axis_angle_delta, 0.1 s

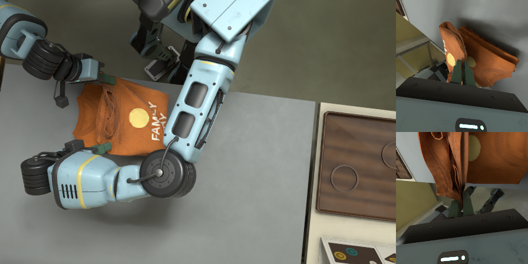R 283 75 964, -36 41 -84, 55 -64 -54, 7. L 417 193 961, -63 12 -77, 54 -65 -54, 5. Base. Camera 304 425 2002, -8 -8 -99, -69 72 0

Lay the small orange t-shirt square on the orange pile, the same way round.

right position: 0.8 -0.8 -1.0; rotation: 0.67 0.69 -0.28 1.1; gripper: 0.6
left position: 0.7 -0.8 -1.0; rotation: 0.73 0.69 0.00 1.1; gripper: 0.0
base: 0.0 0.0 0.0
